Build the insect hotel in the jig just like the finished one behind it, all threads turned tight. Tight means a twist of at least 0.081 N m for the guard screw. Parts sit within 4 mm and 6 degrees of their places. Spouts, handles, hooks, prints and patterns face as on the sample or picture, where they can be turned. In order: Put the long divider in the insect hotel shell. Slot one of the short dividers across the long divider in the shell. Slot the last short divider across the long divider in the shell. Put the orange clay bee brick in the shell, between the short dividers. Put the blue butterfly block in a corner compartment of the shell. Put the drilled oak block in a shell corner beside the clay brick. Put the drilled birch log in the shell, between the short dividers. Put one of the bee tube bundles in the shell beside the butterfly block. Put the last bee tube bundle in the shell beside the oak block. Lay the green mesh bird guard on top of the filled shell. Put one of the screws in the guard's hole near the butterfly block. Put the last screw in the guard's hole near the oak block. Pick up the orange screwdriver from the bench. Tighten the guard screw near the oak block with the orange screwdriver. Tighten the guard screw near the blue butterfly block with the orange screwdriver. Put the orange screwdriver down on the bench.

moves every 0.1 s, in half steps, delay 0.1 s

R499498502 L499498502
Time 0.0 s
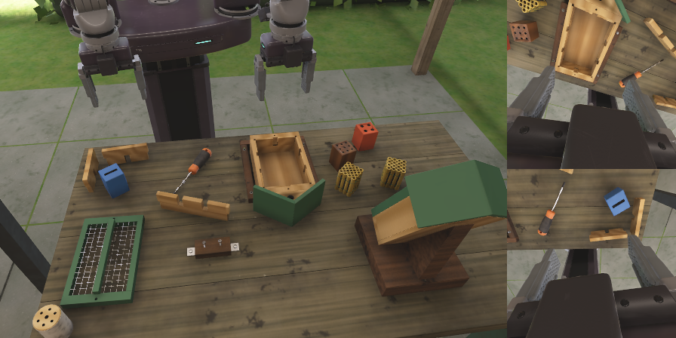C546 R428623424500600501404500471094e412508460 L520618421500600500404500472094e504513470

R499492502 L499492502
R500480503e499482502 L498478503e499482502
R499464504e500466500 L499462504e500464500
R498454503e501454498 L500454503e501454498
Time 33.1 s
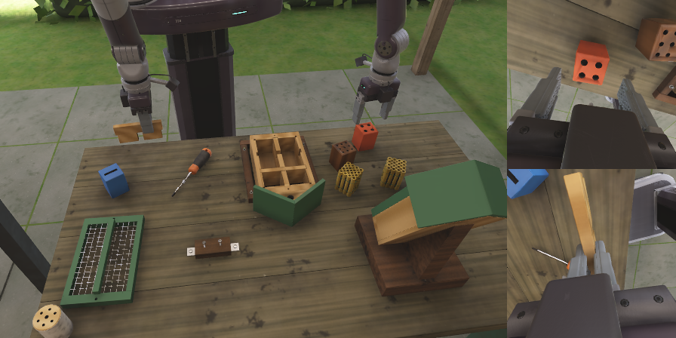C546 R437662446499600499479500598012e441537431 L588668463500600500404500474078e567546482

R609496494501502498500
R610496492501502498500
R610496492500504497500
R610496492
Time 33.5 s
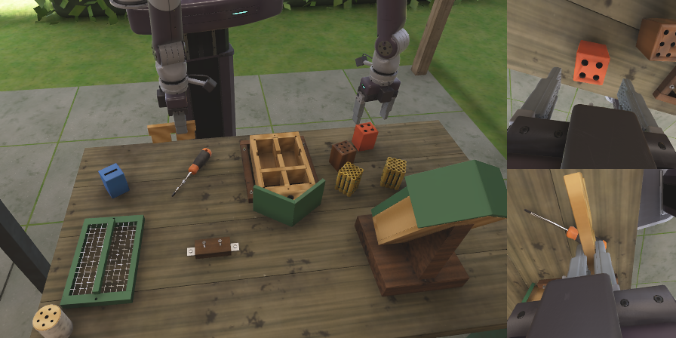C546 R460662444499600499482500598012e463535441 L588668463500600500404500474078e567546482

R609498494501502498500
R610500492501502498500
R609502491500504497500
R609500491
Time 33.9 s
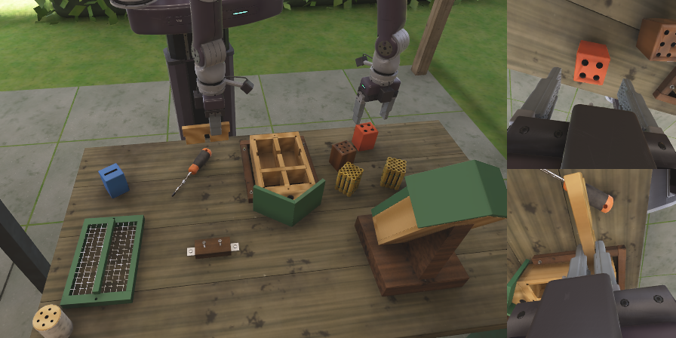C546 R483662443500600500484500599012e476535449 L588668463500600500404500474078e567546482

R612500490500502500500
R610502492500502500500
R609504494
R610506492500504497500
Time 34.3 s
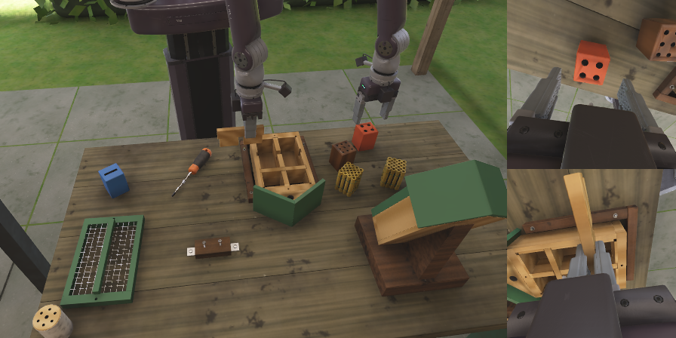C546 R507663441499600500485500599012e486541456 L588668463500600500404500474078e567546482

R605508493
R586510494
R565514496498502499500
R536510499
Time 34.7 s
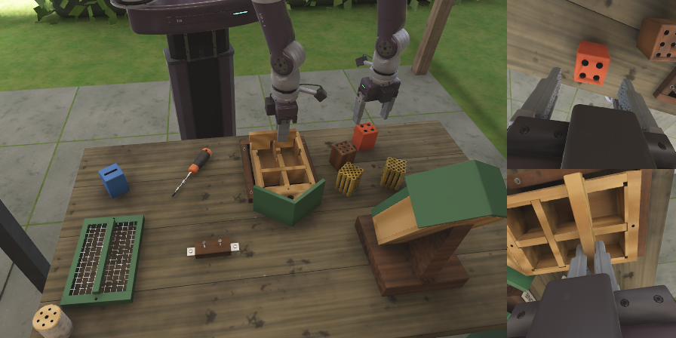C546 R525665439499600500487500599012e492550460 L588668463500600500404500474078e567546482

hold
R500498500
R497498500
R497500500
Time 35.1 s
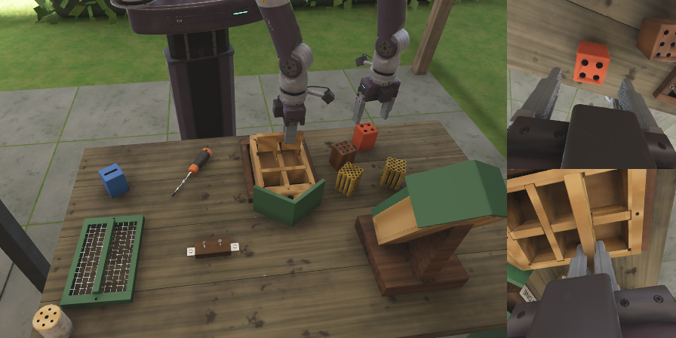C546 R527666439500600500488500599012e492551460 L588668463500600500404500474078e567546482

R497504500501500498500
R497508500
R497514500
R497518500
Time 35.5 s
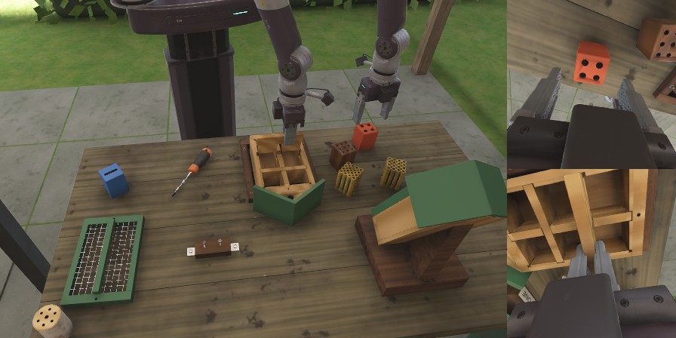C546 R527668439500600500487500599012e493553459 L588668463500600500404500474078e567546482

R497522500
R497524500
R496524502
R498520503
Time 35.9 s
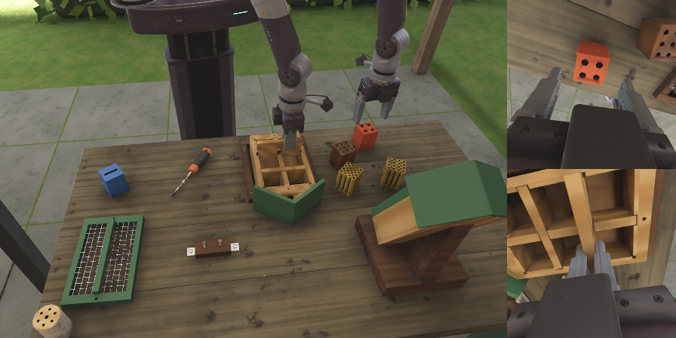C546 R527673439500600500487500599012e493557459 L588668463500600500404500474078e567546482

R498512503
hold
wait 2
R498502503
R498506503
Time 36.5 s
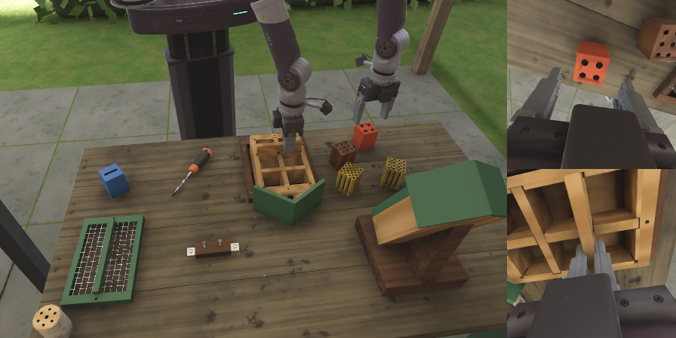C546 R527674439500600500487500599012e493559459 L588668463500600500404500474078e567546482

R498510503
R496514502
R496516502
R498516503
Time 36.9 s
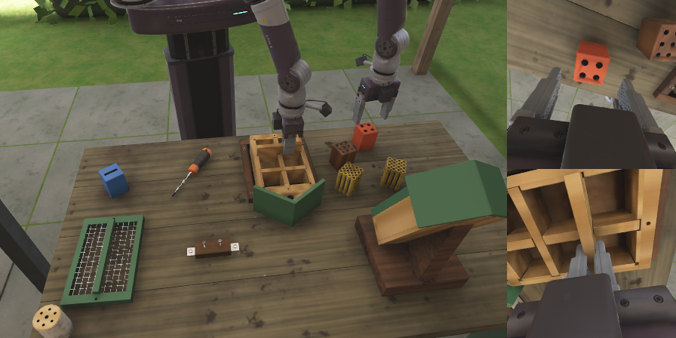C546 R527676439500600500488500599012e494561459 L588668463500600500404500474078e567546482

hold
hold
hold
R497508500
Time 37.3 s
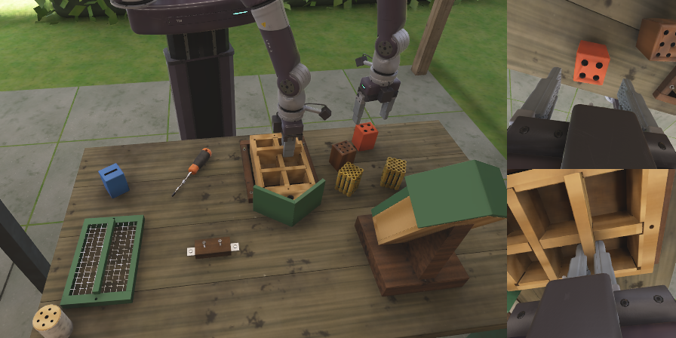C546 R527678439500600500487500599012e494562459 L588668463500600500404500474078e567546482

R497514500
R498520503
R498522503
R496520502
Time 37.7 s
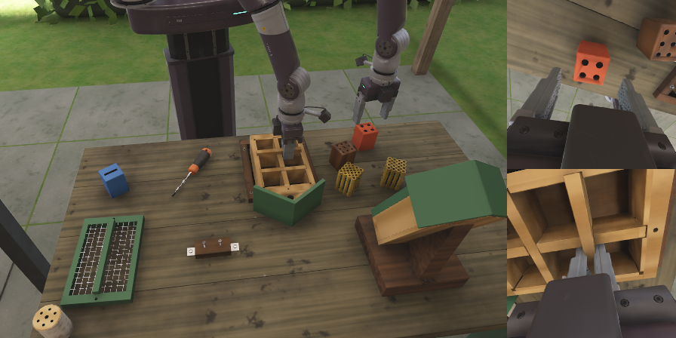C546 R527682439500600500487500599012e494566459 L588668463500600500404500474078e567546482

R497516500
hold
hold
hold
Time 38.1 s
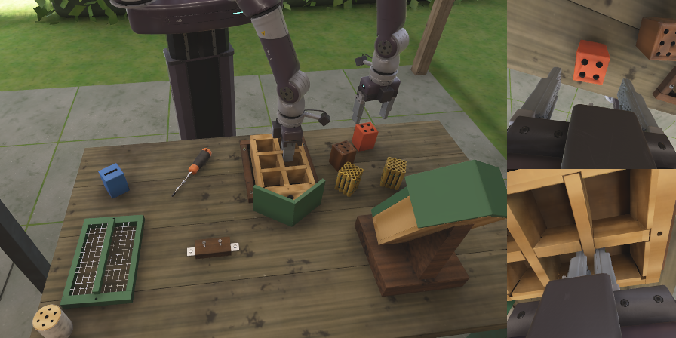C546 R527683439500600500487500599012e494567459 L588668463500600500404500474078e567546482

R497506500
R496504502
hold
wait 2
R496504502500500500514
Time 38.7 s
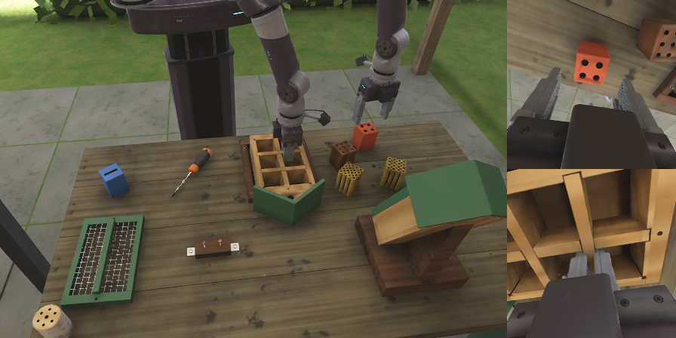C546 R527683439500600500488500599012e494567459 L588668463500600500404500474078e567546482

hold
hold
R499496502
R499490502 L498506503
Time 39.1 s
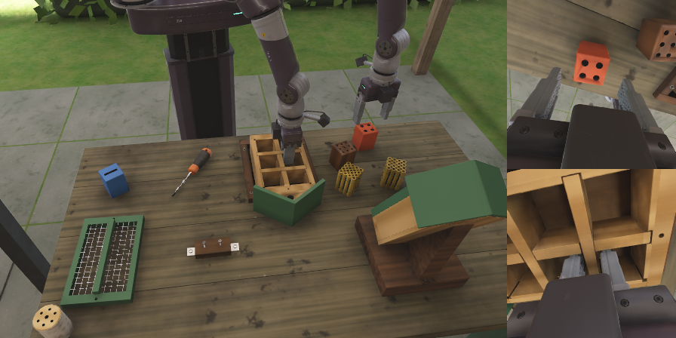C546 R527684439500600500488500599026e494568459 L588668463500600500404500474078e567546482

R499482502 L498520503
R497466500 L499532502
R497448500 L500540500500502500500
R498436499 L499538502
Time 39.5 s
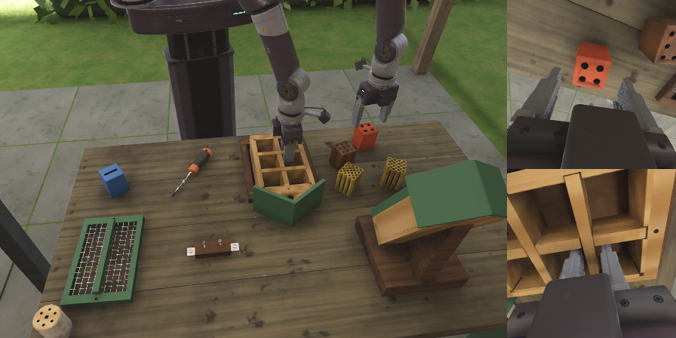C546 R527678439500600500488500599026e493561459 L588673463500600500404500474078e569551481

R497430500 L496530502
R496440502 L497518500498500499467
R496458502
R497476500
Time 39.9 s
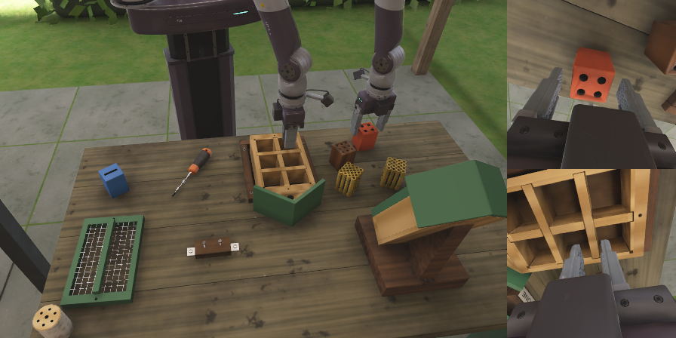C546 R527666439500600500488500599026e492551460 L588679463500600500403500474050e569556480

hold
hold
L499498502500500500494
hold
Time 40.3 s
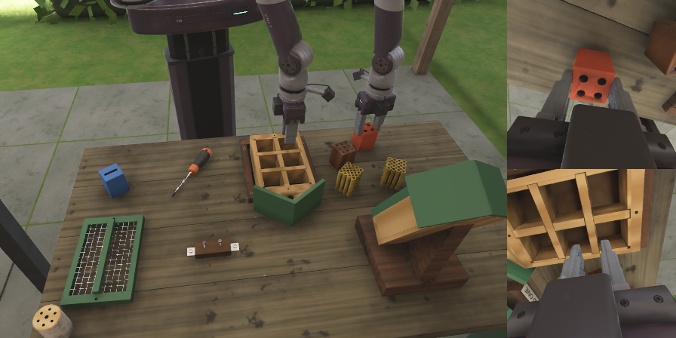C546 R527664439500600500488500599026e492550460 L588679463499600500403500474050e569556480

hold
hold
R486498499500498500503 L497484500
R470496497500496500511 L497468500
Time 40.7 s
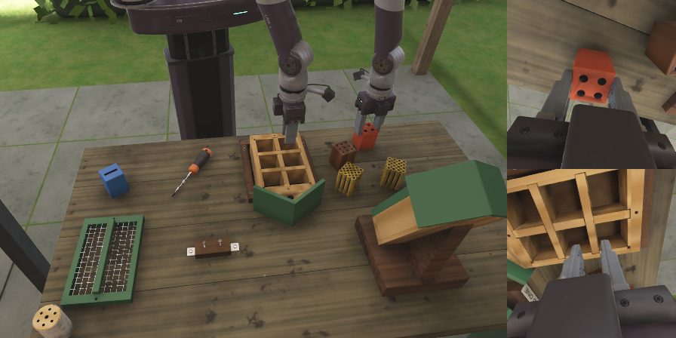C546 R527664439500600500488500599026e492550460 L588679463499600500403499474050e569556480

R443496493500494500500 L496442502
R420496488500490500510 L493422502
R400494484500488500500 L487416498
R391494482500486500510 L476424489500502500500
